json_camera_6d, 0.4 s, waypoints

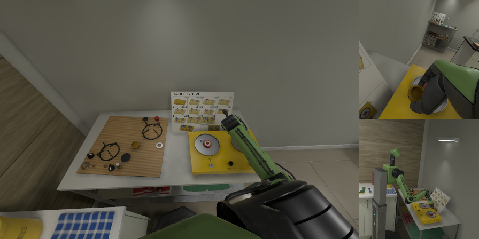R 336 80 738, -2 41 91, 100 -3 3, 23, tips 15 20 124, 15 71 126, 6 45 62, -10 43 56. Base. Head -18 48. Camera 1583, 0 -67 -74
{"arm": {"position": [0.336, 0.080, 0.738], "rotation": [-0.038, -0.913, 0.405, 0.999, -0.028, 0.030], "gripper": 0.023, "thumb": [0.015, 0.020, 0.124], "index": [0.015, 0.071, 0.126], "middle": [0.006, 0.045, 0.062], "ring": [-0.010, 0.043, 0.056]}, "base": [0.000, 0.000, 0.000], "head": [-0.315, 0.838]}

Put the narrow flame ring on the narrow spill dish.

{"arm": {"position": [0.335, 0.080, 0.738], "rotation": [-0.038, -0.913, 0.407, 0.999, -0.027, 0.033], "gripper": 0.008, "thumb": [0.016, 0.036, 0.121], "index": [0.017, 0.056, 0.122], "middle": [0.006, 0.044, 0.063], "ring": [-0.010, 0.043, 0.055]}, "base": [0.000, 0.000, -0.105], "head": [-0.315, 0.838]}
